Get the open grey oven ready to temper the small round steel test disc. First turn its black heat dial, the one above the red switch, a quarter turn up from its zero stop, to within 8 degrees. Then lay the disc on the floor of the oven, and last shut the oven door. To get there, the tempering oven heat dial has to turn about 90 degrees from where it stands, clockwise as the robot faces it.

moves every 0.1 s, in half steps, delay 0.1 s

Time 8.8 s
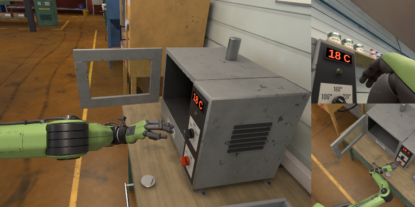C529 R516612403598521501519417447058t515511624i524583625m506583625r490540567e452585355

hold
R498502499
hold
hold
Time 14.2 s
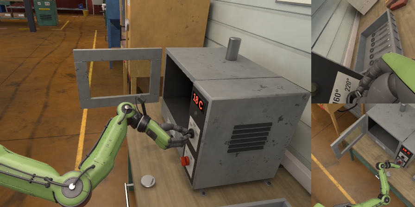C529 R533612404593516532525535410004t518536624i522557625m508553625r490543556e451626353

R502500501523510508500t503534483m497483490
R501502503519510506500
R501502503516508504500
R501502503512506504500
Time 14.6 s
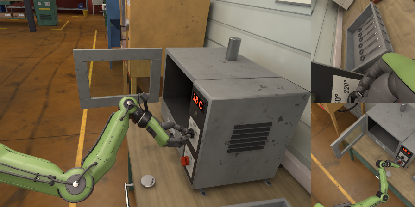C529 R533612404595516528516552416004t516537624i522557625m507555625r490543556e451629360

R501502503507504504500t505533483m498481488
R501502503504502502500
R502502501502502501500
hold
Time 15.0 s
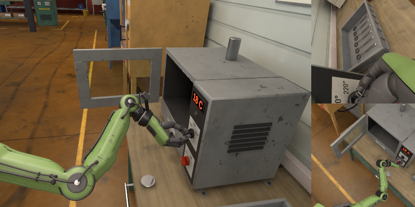C529 R533612404595517526513555418004t515537624i522557625m505555625r490543556e451629362

hold
R499504502498500499500
R499504502495498497500t507533483m499480488
R502504501488494496500
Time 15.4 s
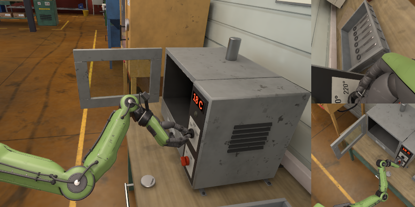C529 R533612404595516527514554417004t516537624i522557625m505555625r490543556e451629362

R502502501482492495500
R500502500481492494500
R500500500482492495500
R502500501486494497500
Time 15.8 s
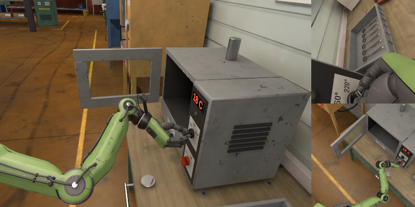C529 R533612404594516530521544412003t518537624i522557625m507554624r490543556e451628358

R502500501492496498500
hold
hold
R502500501496498500500
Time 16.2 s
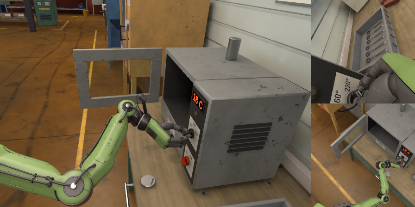C529 R533612404594516532523539411003t518537624i522558625m507553624r490543556e451627356

R502500501492496498500
R502500501487494495500
R502500501482492495500
R502498501481492497500
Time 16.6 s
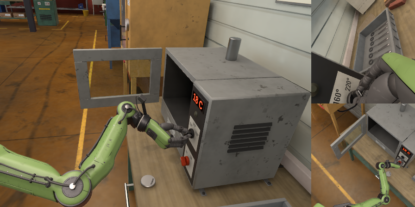C529 R533612404593517534527531409003t520537624i522558625m507553624r490543556e451626353

R502498501481492497500i498481492m498483490
R502498501486494497500
R502498501489496499500
hold
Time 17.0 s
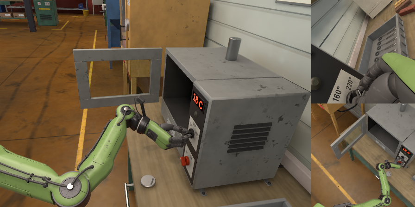C529 R532612403592519535531521407003t521537624i522558625m506551623r490543556e451624350

Rt500533483m499486491
R501496503498498499500
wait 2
R503496504496498498500
R504496502492496498500
R504496502487494495500t499533483m499487491
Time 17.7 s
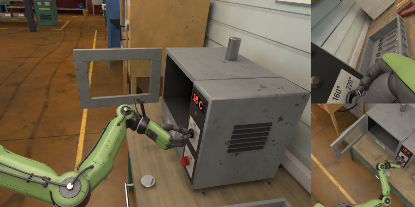C529 R532612403592519535532520407003t521537624i522558625m506551623r490543556e451624350

R504496502482492495500
R504496502480492496500
R503496504481492497500
R503496504486494497500t498534483m500488492
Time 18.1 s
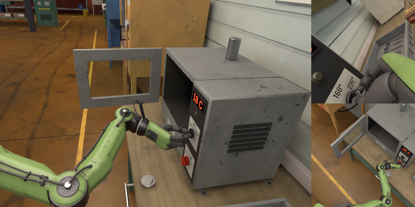C529 R532612403591521537536507407003t521536624i522558625m505550623r490543556e451620346

R503496504489496499500
hold
Rt497534483
hold
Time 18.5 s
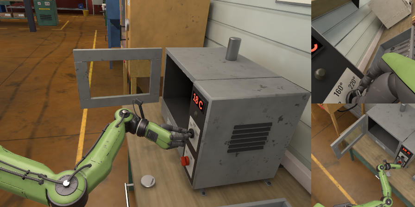C529 R532612403590522537537502407002t521536624i522558625m504549622r490543556e451619345

hold
Rt497518493i500490497m501494497
R501496503496498500500t501500500i500499500m500499500
Rt500499500i500502500m500501500
Rt500498500i499503500m499503500
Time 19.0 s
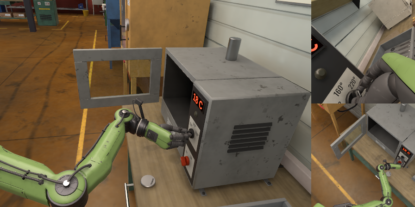C529 R532612403590522537537501407005t522534625i522559626m504550623r490543556e451619345

R498496504496498500500t499497500i500504500m499504500
R495496502493500501500t498493500i500508500m499510501r500499502
R489496499486502504500t496486500i501516499m501521501r500498506
R481496497481502506500t496480500i502525499m502524502r500497507
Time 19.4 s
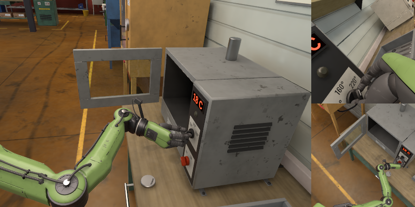C529 R531612404590524536538497407018t520529625i522566625m503559624r490543557e451619345

R475498496473502508500t496476500i502525500m502526502r500498506
R472502494467502510500t497478500i501518500m502523501r500499504
R473506495465502510500i500508500
R475508496465500510500i500502500m501507499
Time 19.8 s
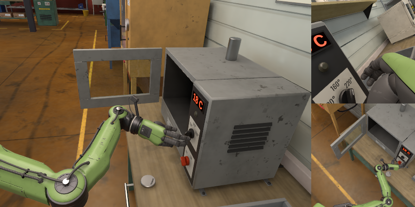C529 R525613402588539527537477410080t515500625i523595625m506593626r490540565e451617345

R477510497467500511500
R479512498466498513500
R480514498466496513500
R482516499466496513500
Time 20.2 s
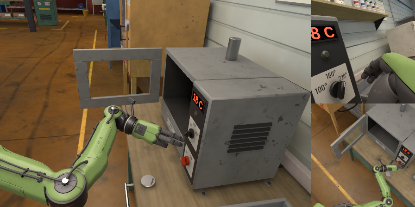C529 R521616401584551517541460418082t515498625i523595625m506595625r490540565e451617344

R482518499467494514500r500500501
R481518501468494512500
R483520502467492514500
R486520501467492514500
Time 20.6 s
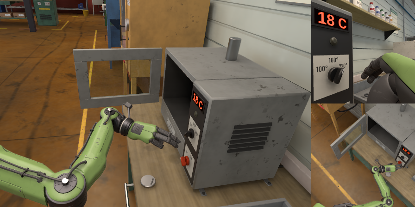C529 R516621401577563505550444434082t515498625i523595625m506595625r490540566e451617343

R485520503467492514500
R485520503467492514500
R485522503468490512500
R485524503468490512500
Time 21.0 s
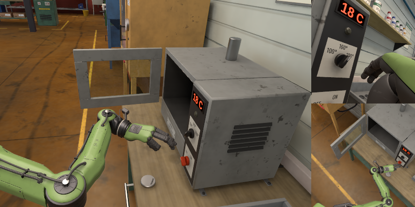C529 R513625400571570494559436451082t515498625i523595625m506595625r490540566e450618343

R487524502467490514500
R486524504469490515500
R486524504469490515500
R485526503469488515500
